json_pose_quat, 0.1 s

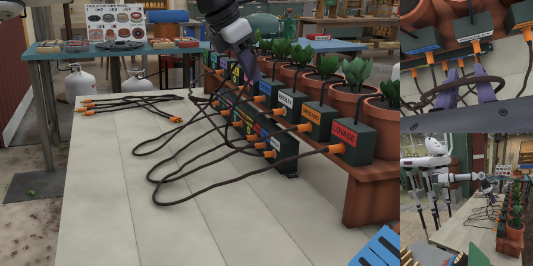R 856 -200 216, 49 -1 -87, -1 -100 0, 23. Base. Camera 545 -943 388, 24 90 -36, 97 -26 0
{"arm": {"position": [0.856, -0.200, 0.216], "rotation": [0.003, 0.967, -0.004, 0.253], "gripper": 0.023}, "base": [0.000, 0.000, 0.000]}

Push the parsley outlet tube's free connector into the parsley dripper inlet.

{"arm": {"position": [0.831, -0.150, 0.215], "rotation": [0.002, 0.967, 0.000, 0.253], "gripper": 0.026}}
